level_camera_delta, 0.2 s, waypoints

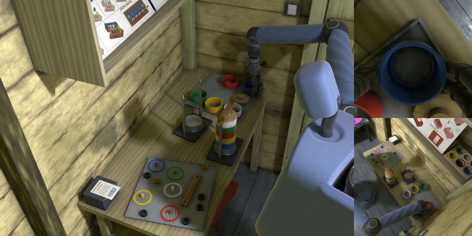R 379 1389 1893, 0 100 1, 31 1 -95, 91, tips 0 -59 176, 15 55 178, -15 54 178. Base. Camera 1432, -3 65 76, 100 5 0

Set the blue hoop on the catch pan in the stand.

R500495500500500500485t500514500i500489500m500489500 B500500500
